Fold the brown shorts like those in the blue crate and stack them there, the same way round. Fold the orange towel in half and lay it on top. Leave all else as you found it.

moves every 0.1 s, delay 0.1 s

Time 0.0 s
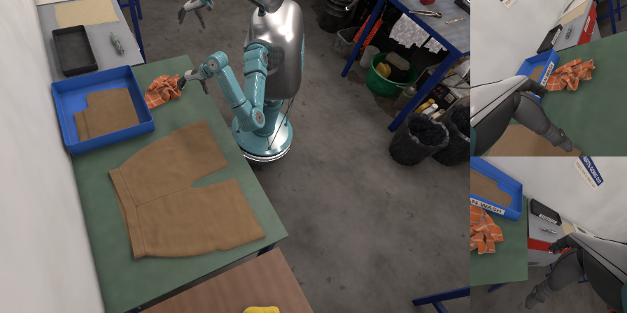C557 R465724584500600500402500520096t515488623i521606624m504606625e504684651 L473745496500600500598500480096t515512623i521394624m504394625e537746457

hold
B500501502
B500504509
B499508518
B499513526
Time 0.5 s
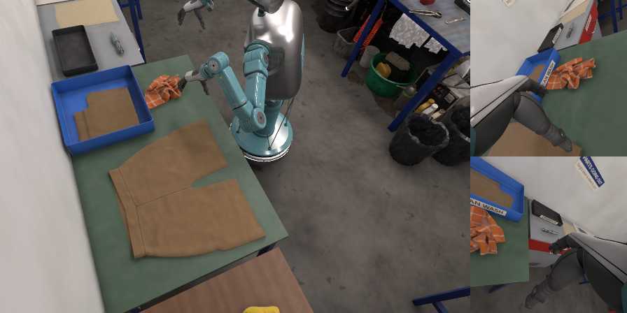C557 R465724582500600500402500518096t515488623i521606624m504606625e503684650 L474745493500600500598500482096t515512623i521394624m504394625e538746456

B499517534
B498520542
B497524550
B497527557
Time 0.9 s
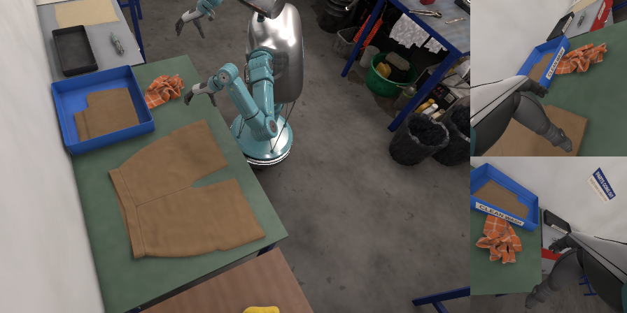C557 R465724560500600500400500507096t515488623i521606624m504606625e496684634 L484745474500600500600500493096t515512623i521394624m504394625e551746445

B497530563
B496532567
B495534572
B495536576
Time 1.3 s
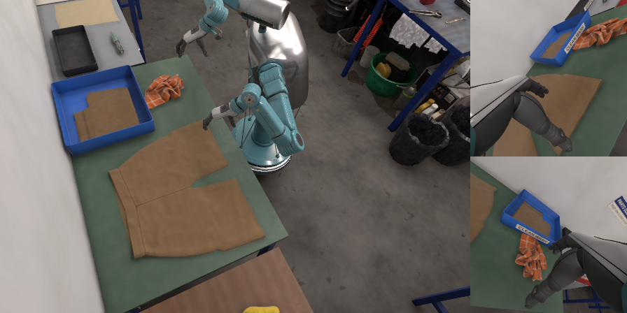C557 R472724524500600500401500487096t515488623i521606624m504606625e488684604 L507745443500600500599500513096t515512623i521394624m504394625e577746428

B495537579
B495538580
B495538581
B495538581
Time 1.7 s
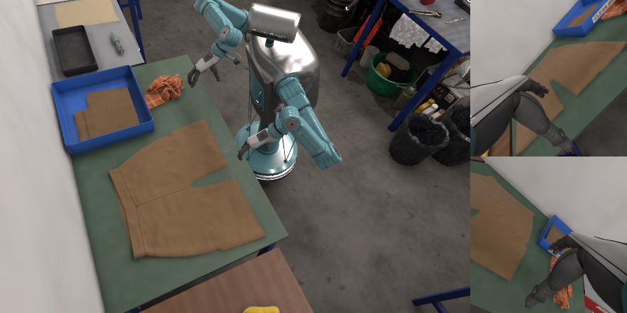C557 R489724482500600500407500464096t515488623i521606624m504606625e485684564 L543745412500600500593500536096t515512623i521394624m504394625e613746415

B495538580
B495537578
B495536575
B496534571
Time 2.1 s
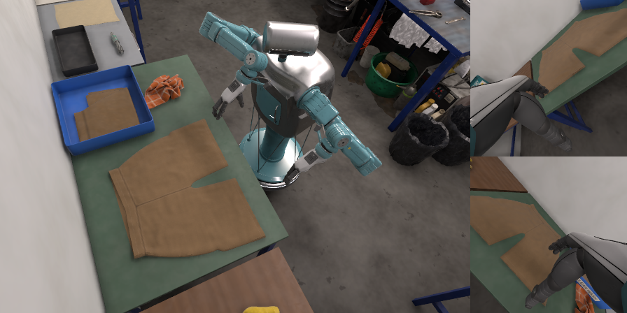C557 R516724445500600500418500442096t515488623i521606624m504606625e492684524 L586745390500600500582500558096t515512623i521394624m504394625e653746410

B496531566
B497529561
B497526555
B498523548
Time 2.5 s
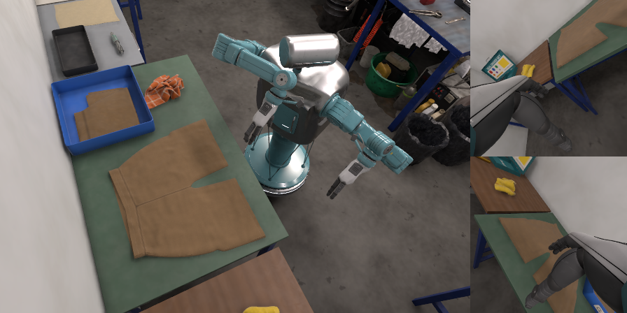C557 R544724421500600500431500427096t515488623i521606624m504606625e506684492 L623745381500600500569500573096t515512623i521394624m504394625e687746414

B498519540
B498515532
B499511524
B500508516
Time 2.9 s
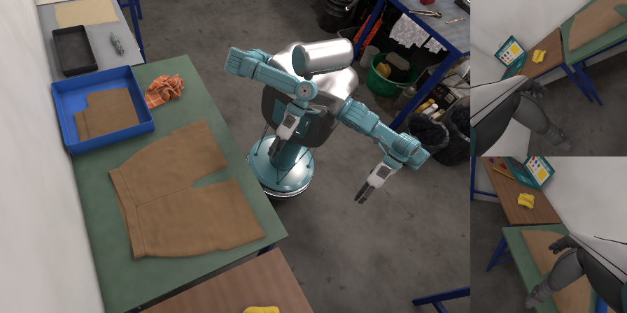C557 R563724410500600500440500420096t515488623i521606624m504606625e518684474 L646745379500600500560500580096t515512623i521394624m504394625e707746420

hold
hold
hold
hold
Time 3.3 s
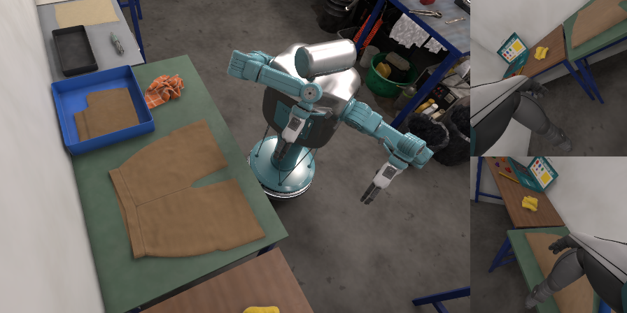C557 R566724408500600500442500419096t515488623i521606624m504606625e521684470 L649745379500600500558500581096t515512623i521394624m504394625e711746421

hold
hold
hold
B502501500
B509503500
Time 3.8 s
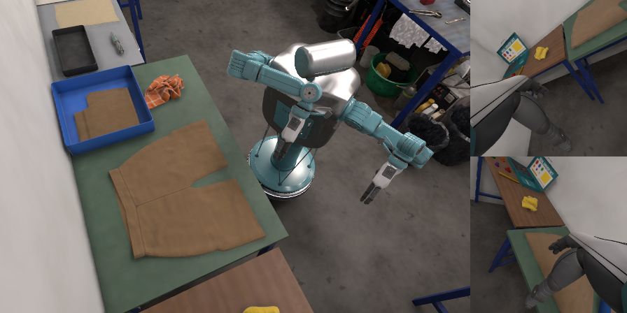C557 R566724408500600500442500419096t515488623i521606624m504606625e520684470 L649745379500600500558500581096t515512623i521394624m504394625e711746421

B519507501
B531511501
B541515501
B549518502
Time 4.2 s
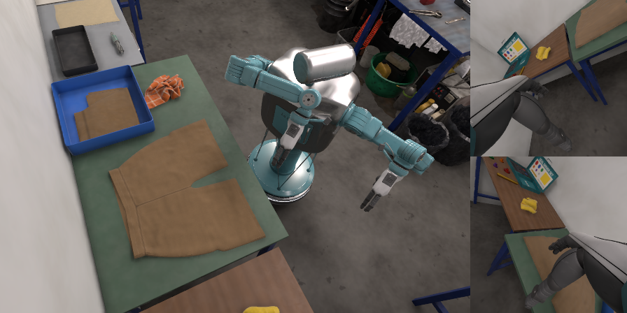C557 R563723398500600500442500419096t515488623i521606624m504606625e518684462 L647745369500600500558500581096t515512623i521394624m504394625e709746413

B555521502
B559522502
B560522502
B558521502
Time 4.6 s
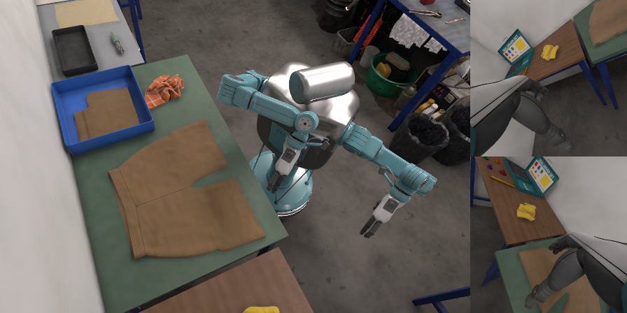C557 R557724372500600500442500418096t515488623i521606624m504606625e512684438 L641745343500600500558500582096t515512623i521394624m504394625e703746390

B554520502
B549518502
B541515501
B531512501
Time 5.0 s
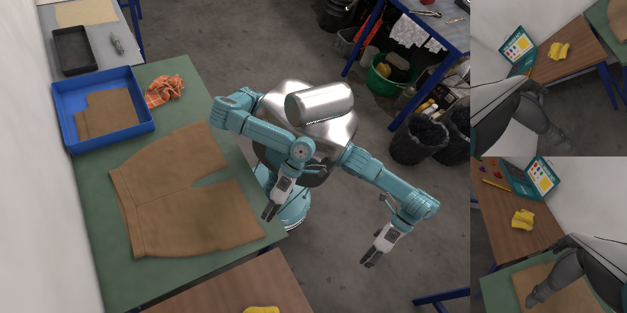C557 R551724347500600500443500418096t515488623i521606624m504606625e506684412 L635745319500600500557500582096t515512623i521394624m504394625e697746365

B520508501
B509503500
hold
hold
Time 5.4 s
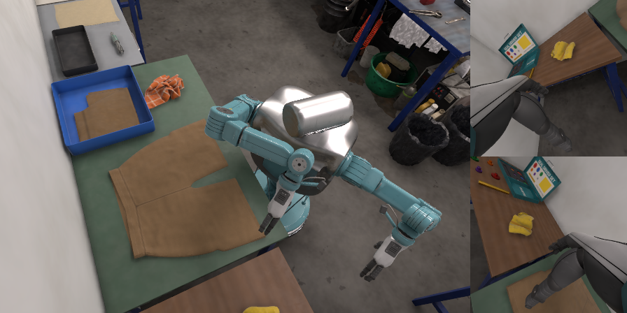C557 R549724339500600500443500418096t515488623i521606624m504606625e503684401 L633745312500600500557500582096t515512623i521394624m504394625e695746355

hold
hold
hold
hold
hold
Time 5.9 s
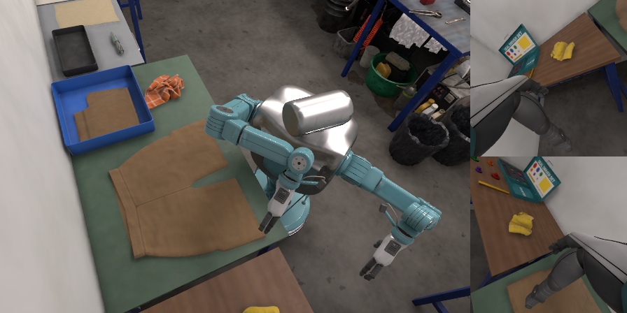C557 R549724340500600500443500418096t515488623i521606624m504606625e503684402 L633745312500600500557500582096t515512623i521394624m504394625e695746356

hold
R501501500500500499500
R503502501501500497500
R506505502502500494500
R509507504504501491500e496503500
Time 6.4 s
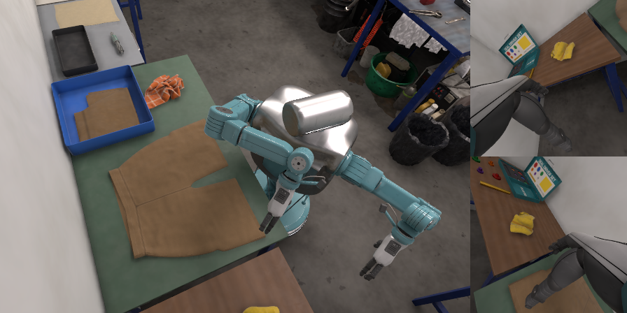C557 R550724340503600501443502418096t515488623i521606624m504606625e503684402 L633745312500600500557500582096t515512623i521394624m504394625e695746355

R513510505505501487500e496503500
R518510507507502483500e494506499
R522511509508503479500e492507499
R525509511510504475500e490509499
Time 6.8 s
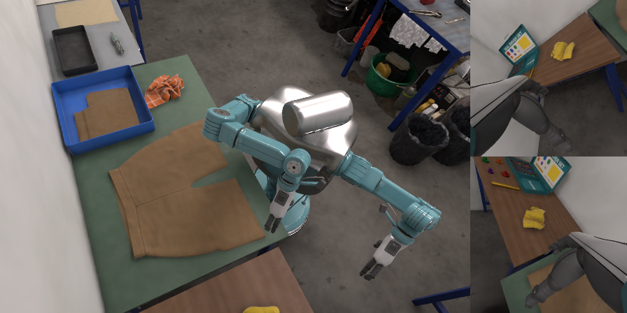C557 R557728343524597509444521420096t515488623i521606624m504606625e501686401 L633745312500600500557500582096t515512623i521394624m504394625e695746355

R529506513512505472500e489512498
R531501513514507469500e488514498
R533495514516509467500e488513499
R534488514519511464500e486515500
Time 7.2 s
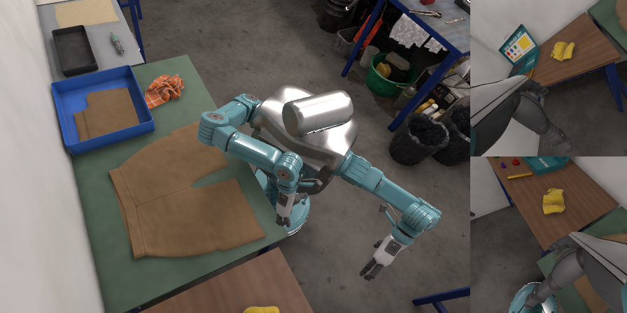C557 R571729349562576522454557432096t515488623i521606624m504606625e497691400 L633745312500600500557500582096t515512623i521394624m504394625e695746355

R532479512522514462500e486516500
R528471507526516460500e485519498
R522463502529517459500e486520499
R515457495533519458500e485521501
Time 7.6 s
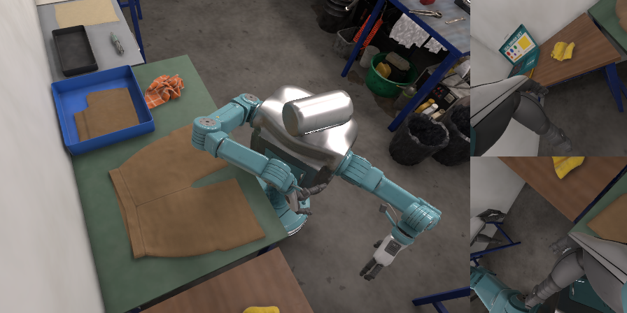C557 R585717354595523522486593466096t515488623i521606624m504606625e491697400 L633745312500600500557500582096t515512623i521394624m504394625e695746355

R505453487536520458500e484524502
R493451479539520458500e484525503
R481455470543520458500e485523504
R470461460546520458500e486522505
